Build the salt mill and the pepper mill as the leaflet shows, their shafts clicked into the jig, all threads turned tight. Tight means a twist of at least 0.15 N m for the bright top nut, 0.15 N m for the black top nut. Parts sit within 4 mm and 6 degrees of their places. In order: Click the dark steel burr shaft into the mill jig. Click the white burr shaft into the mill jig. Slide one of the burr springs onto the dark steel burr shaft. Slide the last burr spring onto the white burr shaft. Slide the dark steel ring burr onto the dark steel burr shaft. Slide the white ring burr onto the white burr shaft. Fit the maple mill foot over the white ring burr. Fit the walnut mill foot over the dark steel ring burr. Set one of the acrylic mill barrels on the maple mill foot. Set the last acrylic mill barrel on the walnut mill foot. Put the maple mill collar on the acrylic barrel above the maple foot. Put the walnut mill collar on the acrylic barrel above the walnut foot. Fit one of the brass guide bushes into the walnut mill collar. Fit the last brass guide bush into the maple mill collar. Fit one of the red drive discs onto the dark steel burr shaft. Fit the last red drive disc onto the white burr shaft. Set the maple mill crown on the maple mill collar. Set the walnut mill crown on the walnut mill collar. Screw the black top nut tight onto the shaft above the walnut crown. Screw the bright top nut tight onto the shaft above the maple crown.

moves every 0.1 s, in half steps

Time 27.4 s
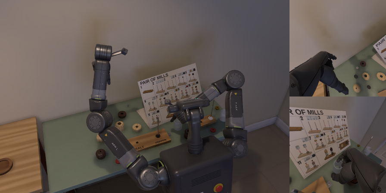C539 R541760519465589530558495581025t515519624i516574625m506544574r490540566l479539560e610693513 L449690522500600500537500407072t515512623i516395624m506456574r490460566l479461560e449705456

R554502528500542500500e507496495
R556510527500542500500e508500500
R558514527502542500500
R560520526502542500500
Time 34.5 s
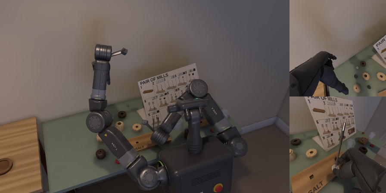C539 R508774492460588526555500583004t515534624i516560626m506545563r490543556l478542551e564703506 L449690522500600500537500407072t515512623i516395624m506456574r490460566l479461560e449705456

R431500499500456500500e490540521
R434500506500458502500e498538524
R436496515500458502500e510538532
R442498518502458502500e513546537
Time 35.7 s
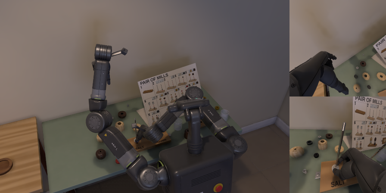C539 R487778495452588506512500599004t515534624i516560626m506545563r490543556l478542551e564723517 L449690522500600500537500407072t515512623i516395624m506456574r490460566l479461560e449705456

hold
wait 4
R504496499
hold
hold
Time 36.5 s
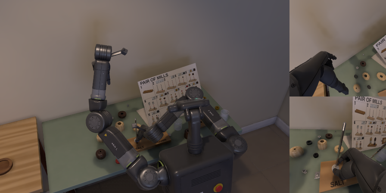C539 R487778495452588506512500599004t515534624i516560626m506545563r490543556l478542551e564724518 L449690522500600500537500407072t515512623i516395624m506456574r490460566l479461560e449705456

hold
hold
R504500499504500501500
R505502497508500501500
R505504495510500500500
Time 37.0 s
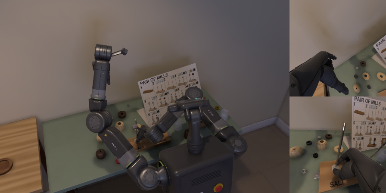C539 R487779495452587508512497599004t515534624i516560626m506545563r490543556l478542551e564723517 L449690522500600500537500407072t515512623i516395624m506456574r490460566l479461560e449705456

R505504497
R504506499504500501500t501513496i502487495
R504508499t501508497i502491497
R502508498t500507498i501492498m500500501e497514504
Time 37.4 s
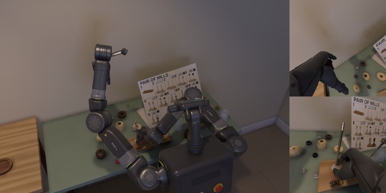C539 R488780495452587510512495599004t516534624i516560626m506545563r490543556l478542551e563723517 L449690522500600500537500407072t515512623i516395624m506456574r490460566l479461560e449705456

R502508498t500507498r500500501l501499501e497522506
R502510500m500499502e497532507
R502508500e499530508
R502508498
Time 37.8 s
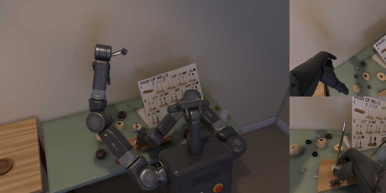C539 R487782495452587510512495599003t515533624i516559626m507544564r490543557l479541552e562728518 L449690522500600500537500407072t515512623i516395624m506456574r490460566l479461560e449705456

R502498498t501508498r500500501
Rt501510497i501492497
Rm500501500r500500499
Rm500501499
hold
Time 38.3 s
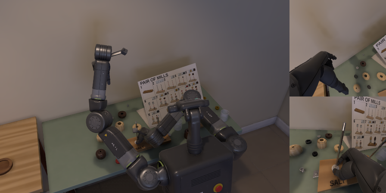C539 R487782495452587510512495599004t515534624i516559625m507545564r490542557l479541552e562729518 L449690522500600500537500407072t515512623i516395624m506456574r490460566l479461560e449705456

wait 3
R502502498l500501499
R502506498t501510497i501491497m500500499r500501499
R502510498t501511497
R502514500t501512496i502489496
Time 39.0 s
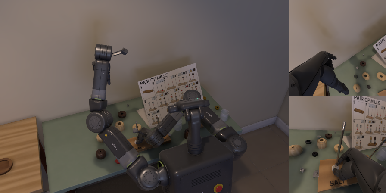C539 R487782495451587511512494599004t515533624i516559625m507545563r490543556l478542551e562729518 L449690522500600500537500407072t515512623i516395624m506456574r490460566l479461560e449705456

R502520500t501514496i502488496e497520504
R502524498t501515495i502486495e497530506
R502498500500500500500i502486495e500500500
R500496500498500498500
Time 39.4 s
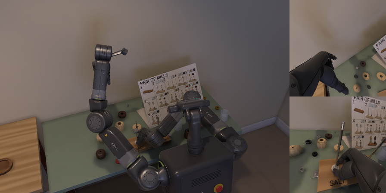C539 R488783495451587511512494599004t516533624i516558625m507545563r490543556l478542551e562731518 L449690522500600500537500407072t515512623i516395624m506456574r490460566l479461560e449705456

hold
R502498498500500500500
hold
hold
hold
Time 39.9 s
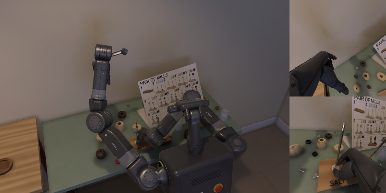C539 R487783495452587511512494599004t515533624i516558625m507545563r490543556l478542551e562729518 L449690522500600500537500407072t515512623i516395624m506456574r490460566l479461560e449705456

Lm500500502
Li503500500m499498515
Li506500500m499484537
Li507499500m500451547
Li505499500m501442534
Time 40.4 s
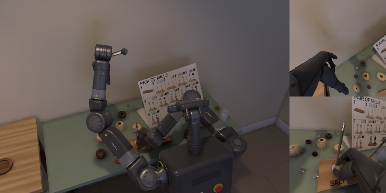C539 R487783495452587511512494599003t515533624i516558625m507545563r490543556l478542551e562729518 L449690522500600500537500407079t515512623i521395624m505442612r490460566l479461560e449705456

Lm501459514
Lm501479501
Lm500491500
Rt502514496i502488496 Lt500499500i500503501m500501500
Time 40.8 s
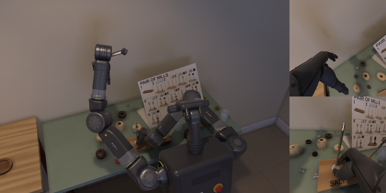C539 R487783495452587511512494599003t515533624i516558625m507545563r490543556l478542551e562729518 L449690522500600500537500407096t515512623i523394624m506396626r490460566l479461560e449705456

R502498498500496498500t501507498i501495498 L503504507500502500500t500494501i500511501m500510499
R502498498500494498500t500499500i500501500 L502514521500504498500t500488501i500516501e498504502
R502498500500494500500 L504534543503508496500t500484501m500511500e490508498
Rt500498500i500501500 L504552564503510494500t500487500i501511500m500513500e492520509
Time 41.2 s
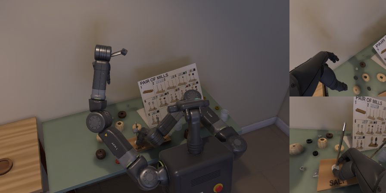C539 R487783495452587509509494599006t515532624i516560625m507545563r490543556l478542551e563729518 L449692526501600500535500406078t515501624i523409625m506407625r490460566l479461560e449705456

Rt500498500i500502500 L506572576503512493500t500488500i500512500m500513500e493538525
Rt500496500i500504500 L509584581503514493500t500487500i500512500m500512500e494552533
R506492499t499492500i499508500m500499505r500498503l501498502 L514592578503514493500t500494500i500501500m500500501l500500499e492558533
R511484496t499492500m500499504r500499503l501497503 L517594570503514494500t500501500i500501500m500500501e493560527
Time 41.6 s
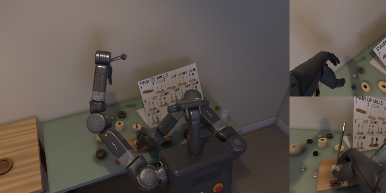C539 R487783495452587509509494599011t515528624i516564625m507545564r490543557l478541551e563729519 L450708541506600502527500404051t515487624i523421625m506420625r490460566l479461560e448714461

R520470493500502500500t500496500m500499508r500498506l500498506 L520600565503512494500t500498500i500503500m500503500
R530456491t501500500m500500504r500499503l500499503 L523602563503512494500t500496500
R547454486496496499500t500502500m500501504l500500502e535458507 L524604559503512493500
R567462480492488499500m500500502r500500502l500500502e560450517 L526608558501512492500
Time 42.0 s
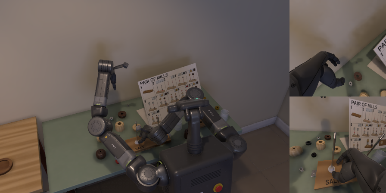C539 R492776493452587509509495599017t515524624i515569625m507544570r490541561l478539556e566725519 L454728553510599502519500402046t515485624i523423625m506423625r490460566l478461559e446726466

R587470482489478496500m500500502e586460528 L527606552501512494500t500493499i500504499m500504499r500499498l501500499
R602472487487472493500m499500502 L529606550501512494500t500501500i501500500m500501500r500499500l501500500
R610462500489472494500m499500502r500500502l501500502 L527608550501512494500t499500500i500499500
R610450510491476494500 L528608548501512494500r500500501l500500501
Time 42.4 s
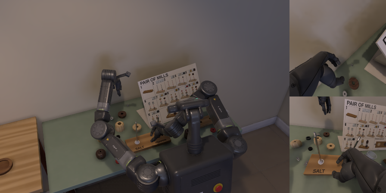C539 R510770491454589495493502600016t515525624i515569625m506544573r490541564l478539558e586719525 L459748563515599502511500401043t515483624i524424625m506425625r490460566l479461559e448738470

R605440524495480493500m500500502r500500502 L530610546501512494500m500499500
R600434531495484493500r500499501 L530608544501510494500
R597430536497488493500r500499501 L531606542501510494500
R597428538497490495500 L529602540501510494500
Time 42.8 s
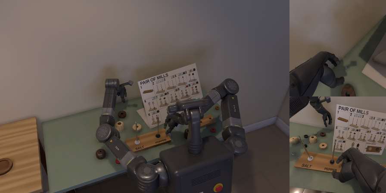C539 R530759496459590487482506598016t515525624i515569625m506544574r490540566l479539559e614718527 L464770572519598500503500400044t515483624i523423625m506424625r490460566l479461560e452749474

R596430540499490496500 L524582533501510494500
R596432542499492496500 L518560522
R595434546501494494500e622520456 L510530512500504498500
R595434546501496494500
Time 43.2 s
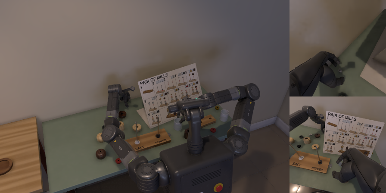C539 R548746504462591484477507597016t515525624i515569625m506544574r490540566l479539559e640721521 L468783578522598499498500400044t515483624i523423625m506424625r490460566l479461560e457754478

R593436546501496496500
R595442548501496496500
R598444553
R598448551503500496500
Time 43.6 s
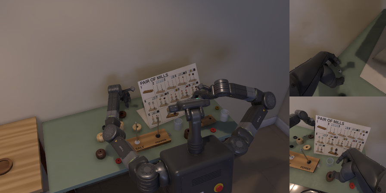C539 R566735514464592484475507597016t515525624i515569625m506544574r490540566l479539559e658727511 L468783578522598499498500400044t515483624i523423625m506424625r490460566l479461560e458753478

R601454549
R603460550505502497500
R605470550
R607478550505504497500
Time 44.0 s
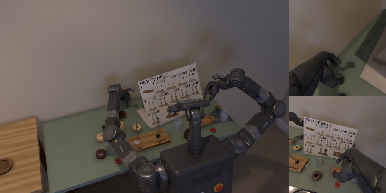C539 R586727524465593486476506597016t515525624i515569625m506544574r490540566l479539559e669733502 L468783578522598499498500400044t515483624i523423625m506424625r490460566l479461560e458753478

R609490549504506499500
R610502545504508499500
R610516543504508501500
R607528538504508501500
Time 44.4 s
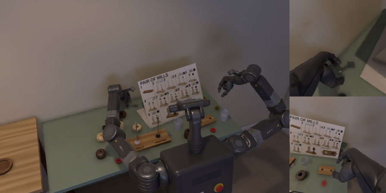C539 R607727534465593490480504598016t515525624i515569625m506544574r490540566l479539559e677739491 L468783578522598499498500400044t515483624i523423625m506424625r490460566l479461560e458753478

R602544533504510501500
R597560526504512503500e539534410
R590570521504512503500e531534408
R585574516504512503500e525534409
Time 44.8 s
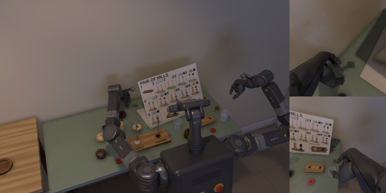C539 R626738540462592494487502599016t515525624i515569625m506544574r490540566l479539559e685746474 L468783578522598499498500400044t515483624i523423625m506424625r490460566l479461560e458754478

R569562513504510503500
R550544507
R524520502502504500500
R508508500
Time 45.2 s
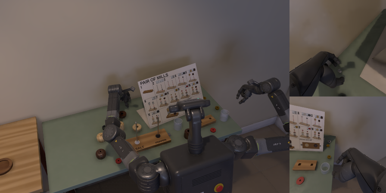C539 R637748542461592497492500600016t515525624i515569625m506544574r490540566l479539559e687749463 L468782578522598499498500400044t515483624i523423625m506424625r490460566l479461560e458754478

hold
hold
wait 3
R497496495 L499498496
R495496495 L499496494
